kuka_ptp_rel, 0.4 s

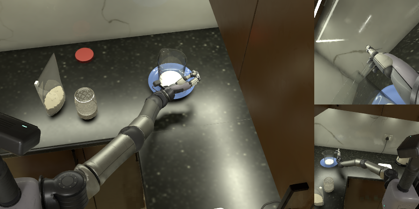R joints 77 51 57 36 -8 56 58, 606 -635 132, 89 -39 24, -39 -92 -2, 0, tips 54 80 67, 19 67 88, 4 68 93, -11 64 89. Torso joints 761. Camera -543 -299 1490, 59 -11 -80, -17 -99 1

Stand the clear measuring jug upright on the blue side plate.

PTP_REL {A1 4.39, A2 9.62, A3 -2.06, A4 13.33, A5 -3.94, A6 4.12, A7 0.26}
